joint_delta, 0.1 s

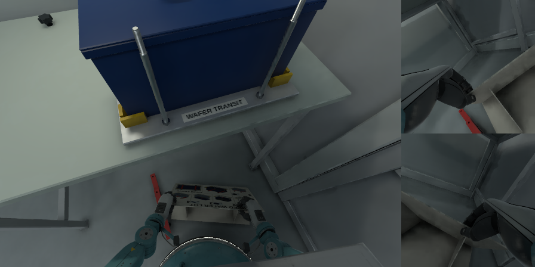R joints 3 24 -44 69 75 31 -20, 325 -183 250, 24 31 -92, 96 -20 18, 0, tips 15 41 124, 20 53 125, 5 56 124. L joints 11 14 -40 70 -76 -16 101, 383 96 249, 13 -17 -98, -97 20 -17, 0, tips 15 -40 124, 21 -53 125, 5 -54 125. Torso joints 24. Base. Head -8 62. Camera 281 -9 1046, 47 -6 -88, -14 -99 0

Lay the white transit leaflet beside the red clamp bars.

R499490506502507493483500t505522491i500486493m500494497 L501508502503516506491501t502479491i499514493m500508496 B500500500 E501500
